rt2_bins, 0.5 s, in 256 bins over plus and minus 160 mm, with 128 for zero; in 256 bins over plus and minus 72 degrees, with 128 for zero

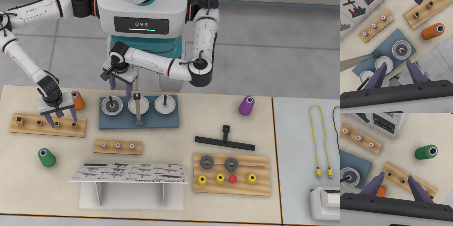R 432 -303 128, 8 3 -100, 33 -94 0, 80. L 294 -82 155, 9 -5 -100, -47 -88 0, 66. Base. Camera 1084 93 1677, -42 2 -91, -4 100 4

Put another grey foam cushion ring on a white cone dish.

0 128 128 128 128 128 128 95 159 214 140 127 128 141 104 128 128 128
